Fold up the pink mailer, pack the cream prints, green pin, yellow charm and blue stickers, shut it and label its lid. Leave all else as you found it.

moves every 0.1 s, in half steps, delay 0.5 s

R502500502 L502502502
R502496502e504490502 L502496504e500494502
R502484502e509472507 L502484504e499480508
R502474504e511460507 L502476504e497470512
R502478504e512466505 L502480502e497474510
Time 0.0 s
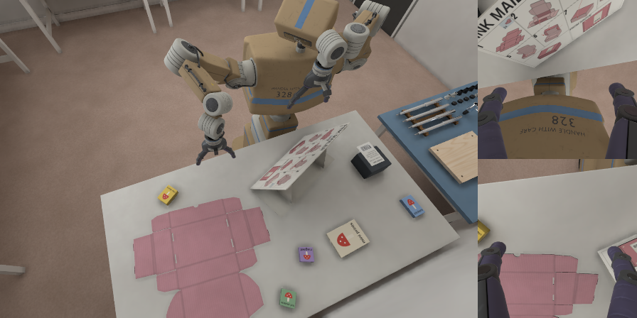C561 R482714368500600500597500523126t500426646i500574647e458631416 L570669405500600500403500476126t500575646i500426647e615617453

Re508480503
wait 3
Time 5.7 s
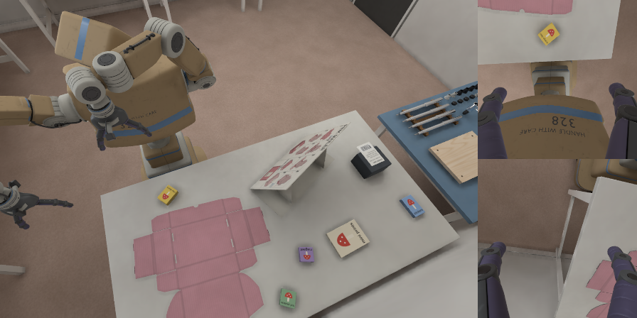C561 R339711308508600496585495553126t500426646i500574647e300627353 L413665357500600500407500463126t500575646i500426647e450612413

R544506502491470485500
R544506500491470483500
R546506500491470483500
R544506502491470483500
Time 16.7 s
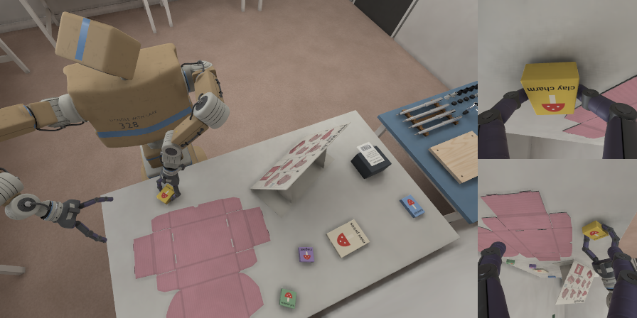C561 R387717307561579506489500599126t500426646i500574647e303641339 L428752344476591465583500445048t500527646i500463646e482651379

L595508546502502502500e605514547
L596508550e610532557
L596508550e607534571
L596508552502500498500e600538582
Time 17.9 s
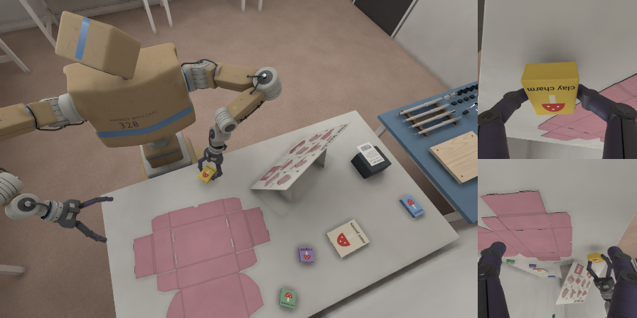C561 R387717307561579506489500599126t500426646i500574647e302641339 L474745367475591466582502443048t500527646i500463646e530656414

L584502553
L573508546
L558514533502498500500
L535528519
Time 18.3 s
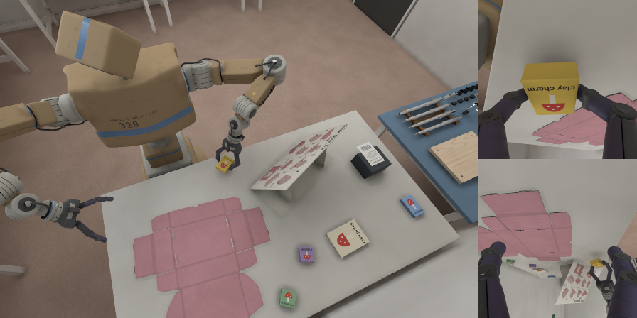C561 R387716307561579506489500599126t500426646i500574647e303641339 L495745379477591465583500444048t500527646i500463646e540664443

L511540507
L500540500
L500534500500498498500
L500520502
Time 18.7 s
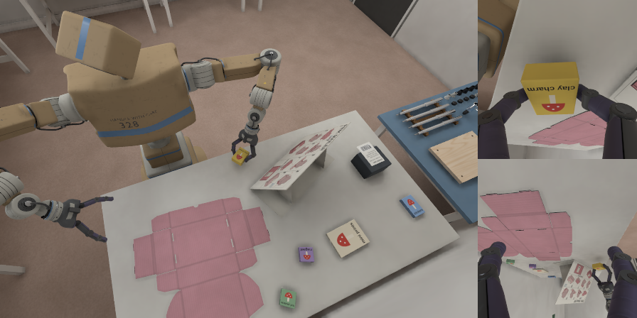C561 R387716307561579506489500599126t500426646i500574647e303641339 L511746390476590464583500444048t500527646i500463646e538675466

hold
hold
Rt500512500i500488500 Lt500491498i500515498
Lt500499500i500500501
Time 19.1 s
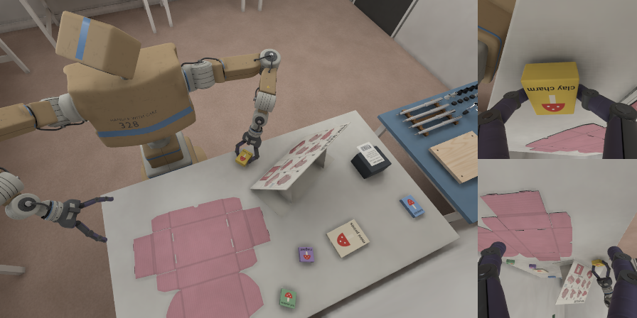C561 R387717307561579506489500599126t500426646i500574647e303641339 L514753391476591465583501445048t500527646i500463646e537676468

Rt500511499i500489499 Lt500502500i500498500
Rt500507499i500490499 Lt500504500i500496500
Rt500506500i500489500 Lt500515500i500490500
Rt500506500i500488500 Lt500520500i500487500
Rt500506500i500488500 Lt500520499i500487499
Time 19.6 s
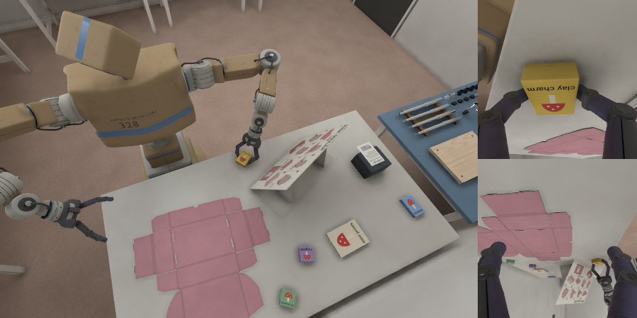C561 R387716307561579506489500599126t500428647i500571647e303641339 L515755391477591465584500445049t500528646i500462646e537677467

Rt500507500i500488500 Lt500508499i500491499
Rt500507500i500490500 Lt500499500i500498500
Rt500508500i500495500 L498502502i500506501
Rt500508500i500496500 Lt500496501i500509501
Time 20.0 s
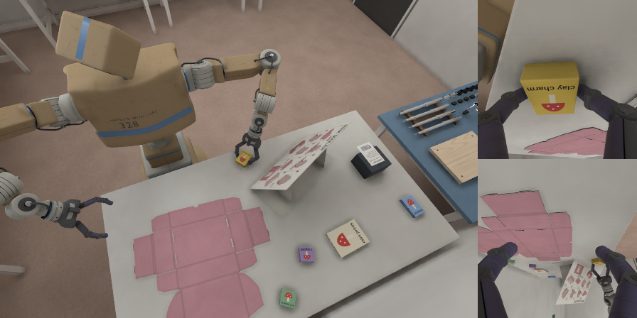C561 R387717307561579506489500599097t500442646i500556646e303641339 L515755391477591465584500445059t500533646i500458647e537677467

Rt500508500
Rt500499500i500495500 L500502500t500497500i500508500
Rt500510499i500481497 Lt500489499i500517499
Rt500504500i500494500 Lt500481498i500527497
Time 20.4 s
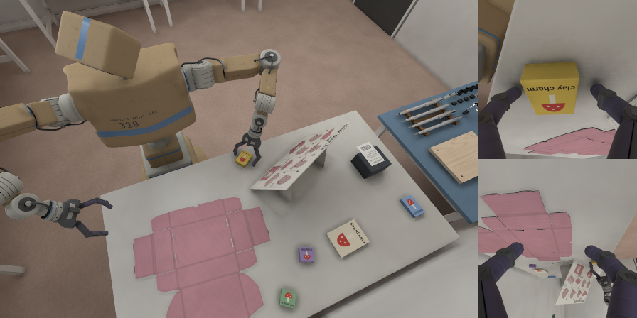C561 R387716307561579506489500599075t500450646i500542647e303641339 L515755391477591465584500445088t500550645i500446646e537677467

Rt500515498i500485497 Lt500483498i500525496
Rt500499500i500511501 Lt500495499i500511498
Lt500491499i500507499
L498492502t500498501i500497501
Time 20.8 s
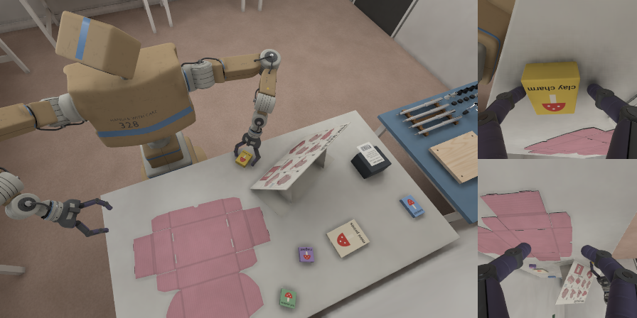C561 R387716307561579506489500599063t500458646i500538647e303641339 L514755391477591465584500445077t500546646i500453647e537677467

L498474504
Ri500502500 L498456504
L498444506
L498436506
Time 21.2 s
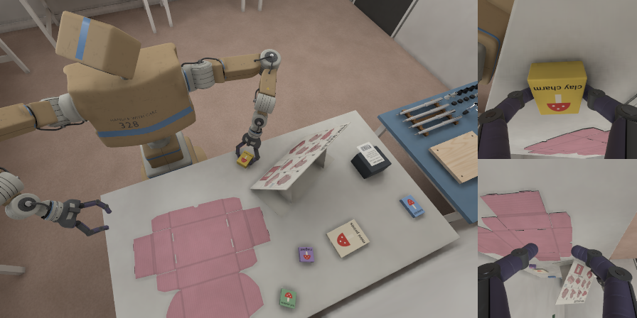C561 R387717307561579506489500599041t500468645i500526645e303641339 L514755391477591465584500445050t500535645i500468646e537677467

L498434506
L493450481500496500500
L485474441496492502500
L477494412496488504500
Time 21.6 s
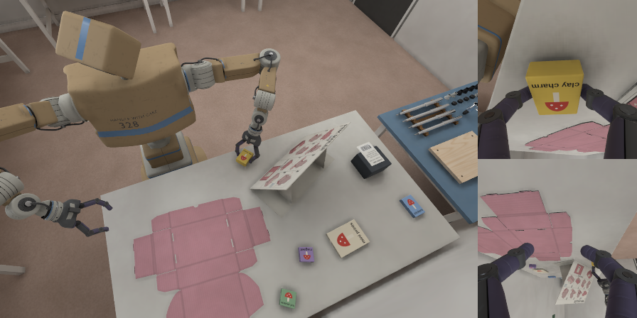C561 R387716307561579506489500599059t500462646i500538646e303641339 L514749392477591464584500445053t500534646i500464647e537677469

L474500400494486504500
L474500400494486504500
L476500400494486504500
L478500402492484503500
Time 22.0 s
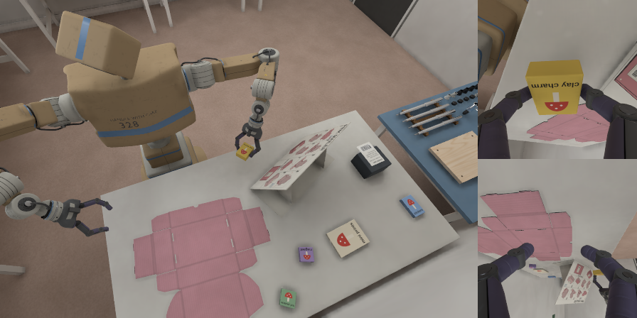C561 R387716307561579506489500599059t500462646i500538646e303641339 L514736391478590464585500447053t500534646i500464647e537675468

L480500398492482503500
L484502396492482503500e487486417
L490504397492482505500e479490416
L498506398490482505500
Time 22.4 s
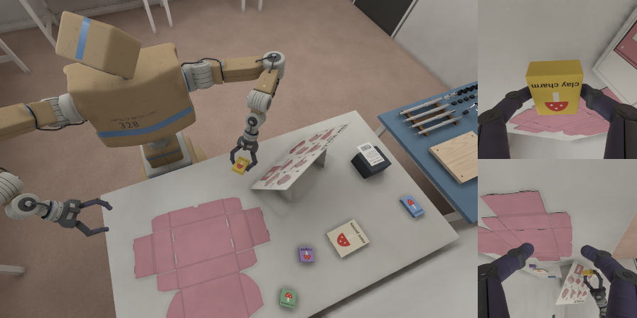C561 R387717307561579506489500599059t500462646i500538646e303641339 L509735370479589459589500455053t500534646i500464647e540666449

L506508398490480505500
L514510399492480503500
L520512401492480503500
L526514402492480505500
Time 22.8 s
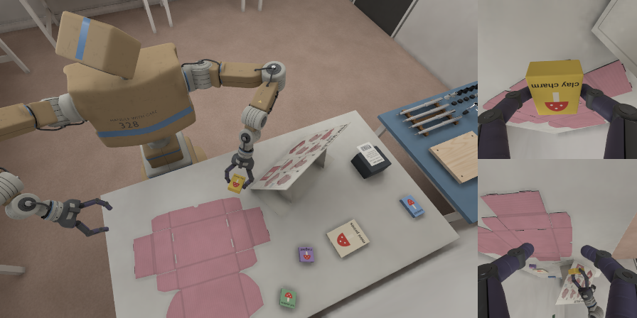C561 R387717307561579506489500599059t500462646i500538646e303641339 L504735348482586453594501466053t500534646i500464647e538663429

L532516404490478505500
L534516406490478505500
L534514408492478505500
L529512418492482503500
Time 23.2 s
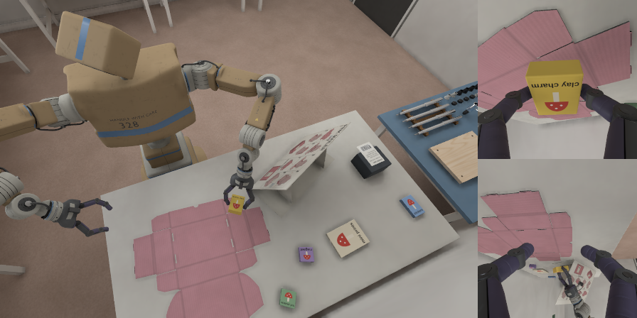C561 R387717307561579506490500599059t500462646i500538646e303641339 L505737325485583447598504479053t500534646i500464647e532664413

L524510432492484503500
L518508453494488502500
L508504479
hold
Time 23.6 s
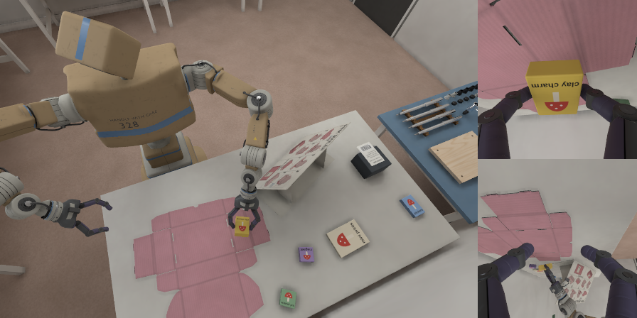C561 R387717307561579506490500599059t500462646i500538646e302641339 L511740304490580440599508493053t500534646i500464647e523670399

L502502502
hold
hold
hold
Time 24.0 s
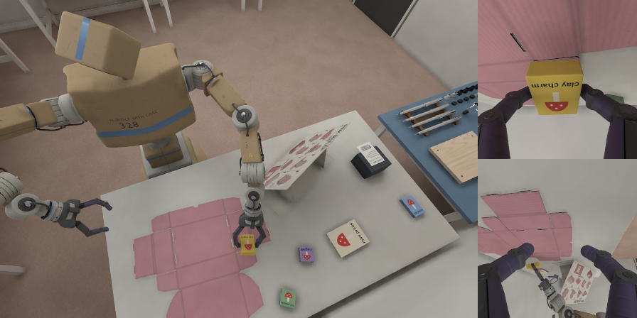C561 R387717307561579506489500599059t500462646i500538646e302641339 L516742289493577437599512504053t500534646i500464647e511676387

R496500500500502500500
R489496493500506500500
R477490482502514498500
R464484473504520494500
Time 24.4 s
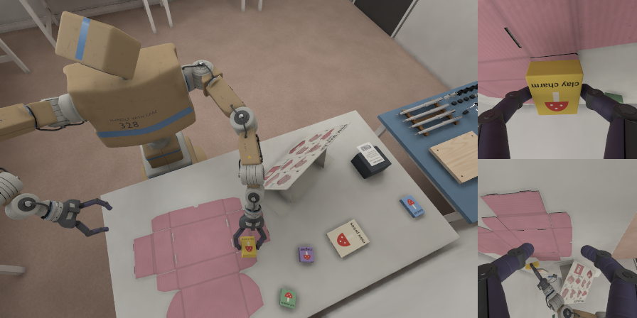C561 R387717307561579506489500599059t500462646i500538646e302641339 L516742288494577436599511504053t500534646i500464647e510676386

R453480466505526492500
R443478463507532493500e458510529
R433476458511538489500e453512534
R425476460513542483500e447524538
R421480463518544479500e443538539
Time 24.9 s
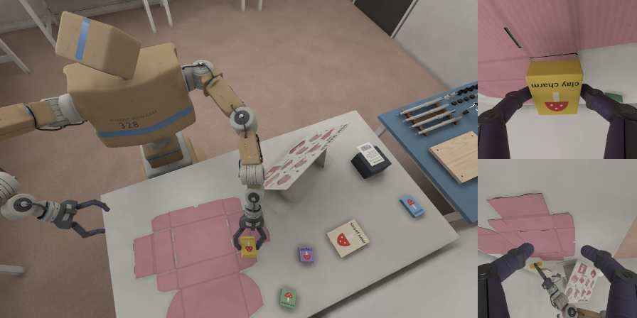C561 R384715305562578504495499600059t500462646i500538646e300641340 L516742288494577436599511504053t500534646i500464647e510676386

R422486470522546476500e445550540
R430494476527546470500e449564538
R443504481531542462500e457574533
R457516484535538459500e468588523
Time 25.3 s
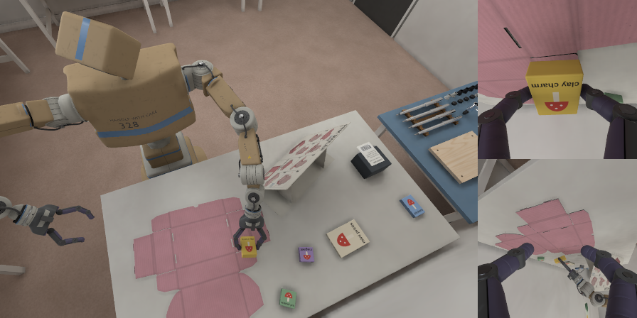C561 R372710296567574493518493598059t500462646i500538646e290644347 L516742288494577436599511504053t500534646i500464647e510676386

R477526488540534457500e479600516
R497538486542530457500e496608504
R522546482541524461500e511606489 Le498496498
R548552478541520465500e528600472
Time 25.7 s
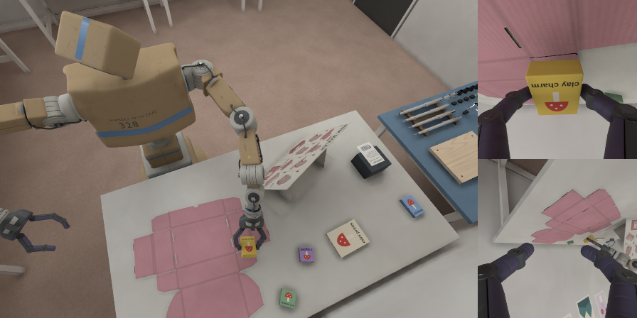C561 R355706288575562479547472584059t500462646i500538646e278656356 L516742288494577436599511504053t500534646i500464647e510676386

R574554478538514473500e548590458
R598560480538508481500e563582447
R620548486535500489500e578560434
R639538495532494497500e588540429
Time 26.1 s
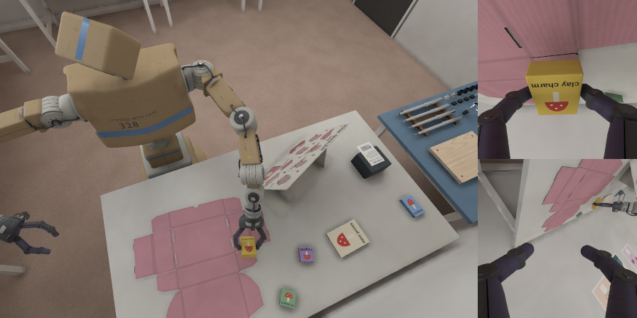C561 R350711284586543473550435557059t500462646i500538646e273677360 L516742288494576436599511504053t500534646i500464647e510677386

R652526506528488504500e600520426
R655512519521484512500e606498426
R654502527514482519500e612476431
R640496527504484526500e612456435
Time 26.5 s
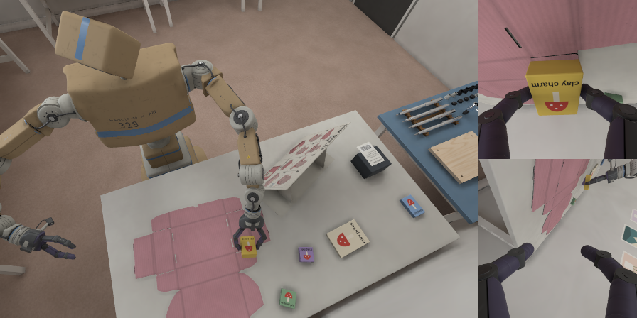C561 R365723279591531475538412528059t500462646i500538646e282697351 L516742288494577436599511504053t500534646i500464647e510675386

R620492526493486534500e609440447
R599490518485488539500e606428458
R578486506475492542500e601420470
R561480495468496544500e596416484
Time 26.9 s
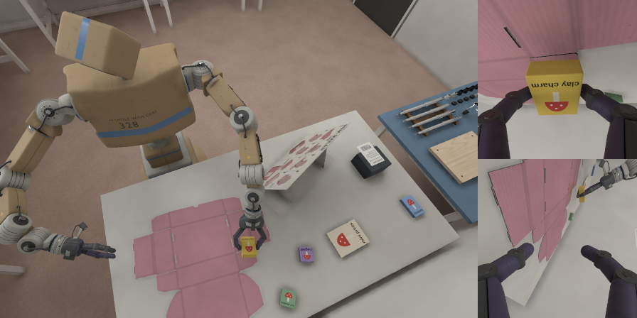C561 R397729280593536490537408512059t500462646i500538646e303702335 L516742288494577436599511504053t500534646i500464647e510675386

R541472483463498541500e587416493
R524464472459502539500e574414502
R513458465459504535500e563420509
R507450462459506531500e557428517
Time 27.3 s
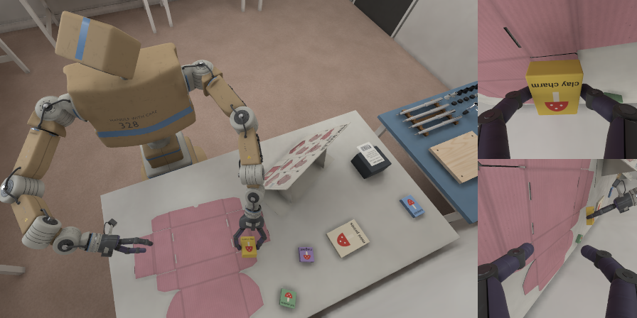C561 R424728285583556499555419519059t500462646i500538646e327690323 L517742288494577436599511504053t500534646i500464647e510675386

R501450466462506527500e553440518
R496448470466506523500e545452520
R494452473472506518500e535460519
R494460479477506512500e525464516
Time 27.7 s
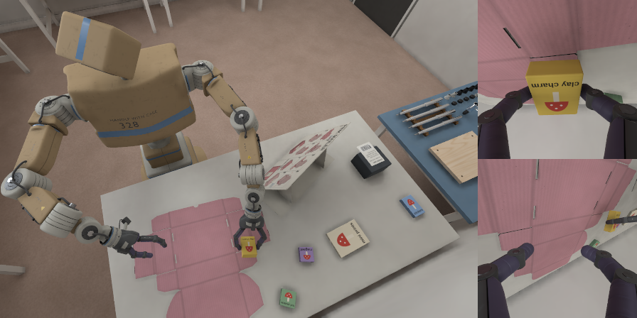C561 R433724281565575487574443536059t500462646i500538646e345672321 L517742288494577436599511504053t500534646i500464647e510675387

R495470486483506509500
R496484494490502505500
hold
hold
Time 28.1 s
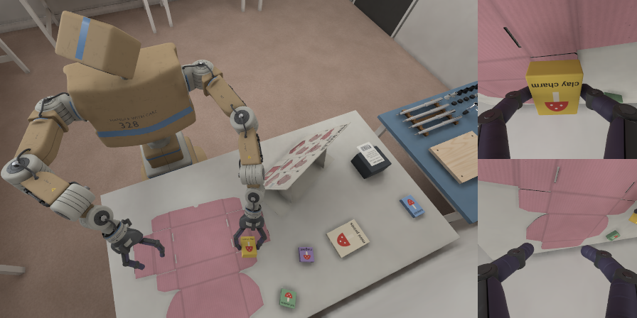C561 R434713272546580462585473546059t500462646i500538646e355659325 L517742288494576436599511504053t500534646i500464647e510675386

hold
hold
hold
R496502502
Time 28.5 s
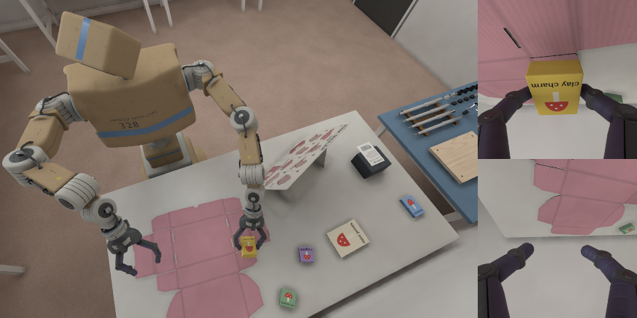C561 R433705267537577448588488546059t500462646i500538646e359653327 L517742288494577436599511504053t500534646i500464647e510675387

hold
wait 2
Lt500496499i500507499
Lt500490498i500516497
Lt500483495i500525493
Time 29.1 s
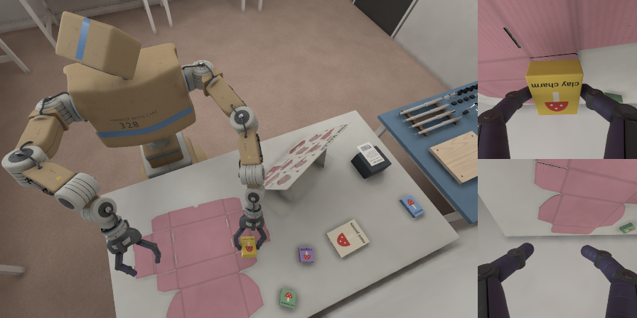C561 R433705267537577448588489546059t500462646i500538646e358653327 L517742288494577436599511504053t500534646i500464647e510675387

Lt500481495i500527492
Lt500480495i500528492
Lt500481495
L497500514500502500500
L491498539502506498500
L483496565504512496500
L473496586506516495500
L468496600506518495500
L467496604508520495500e549474568
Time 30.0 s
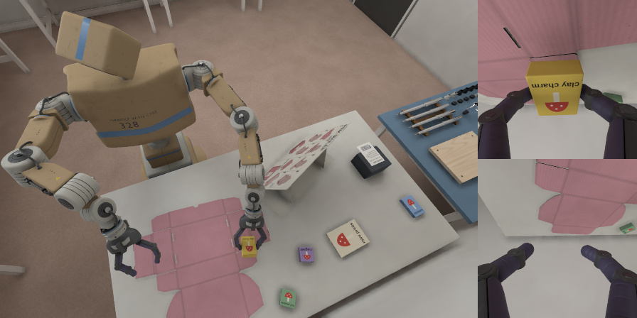C561 R432705267537577448588489546059t500462646i500538646e358653327 L517742288494577436599511504048t500532646i500467646e510675387

L471498606508522495500e541476566
L475500606508520497500
L479500607508520497500
L485500607508520495500
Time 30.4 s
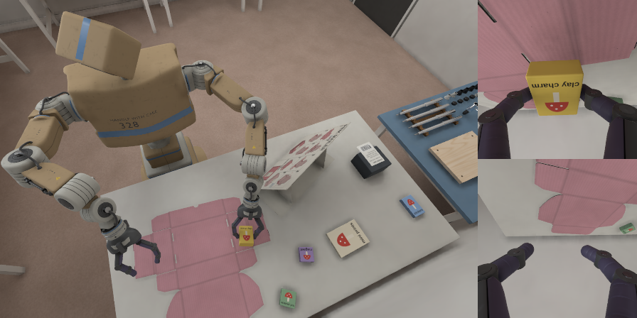C561 R432705267537577448588489546059t500462646i500538646e358653327 L513741300492578438600508497048t500532646i500467646e522671397

L491502608508520497500
L499504608508518497500
L505504611508518497500
L507506609508518497500e511500585
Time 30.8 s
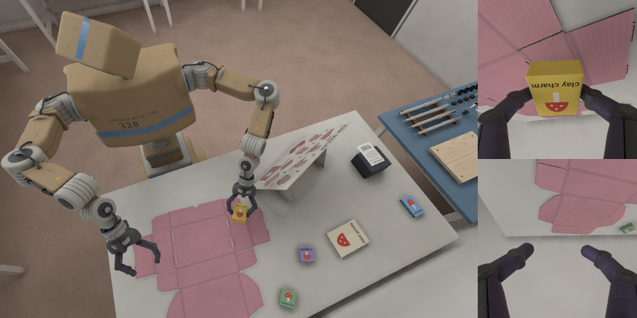C561 R432705267537577448588489546059t500462646i500538646e358653327 L508741323487582444599504484048t500532646i500467646e532667413

L511508607508516497500
L515508606508516497500
L517512606508518497500
L520514602508518497500
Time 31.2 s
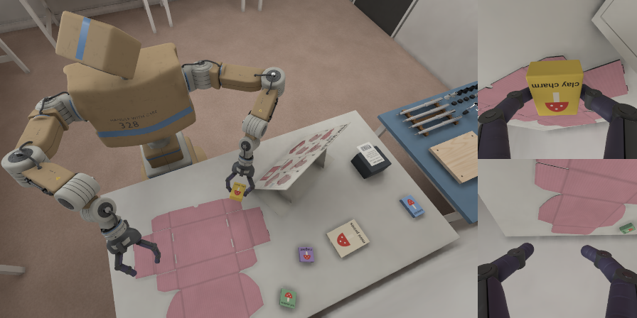C561 R433705267537577448588489546059t500462646i500538646e358653327 L506741346483585450596501471048t500532646i500467646e538667430

L519518592508516497500
L514520575506516496500
L509526557504514496500
L504534526
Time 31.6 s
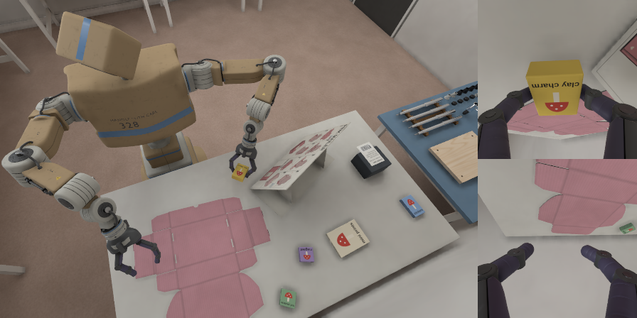C561 R433705267537577448588489546059t500462646i500538646e358653327 L509742370480588456591500459048t500532646i500467646e540669451

L500540506
L498538502502500500500
L498528502
L498514502
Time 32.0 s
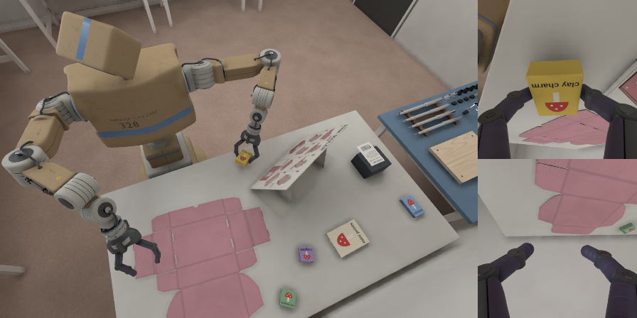C561 R433705267537577448588489546059t500462646i500538646e358653327 L513745389477590462586500448048t500532646i500467646e537676468

hold
hold
Lt500490498i500516497
Lt500499500i500502500
